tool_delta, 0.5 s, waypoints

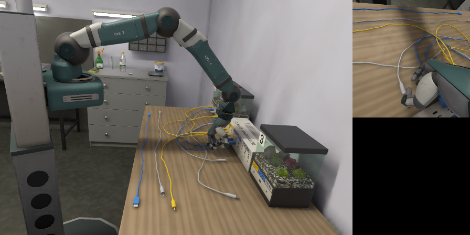R 216 449 841, 27 83 -49, -54 55 63, 12, tips 18 27 106, 17 66 108, 7 43 73. Base. Camera 491, 3 35 94, 100 -8 0

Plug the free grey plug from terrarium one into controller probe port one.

R503503499507521569499t500500500i500501500m500500500 B500500500
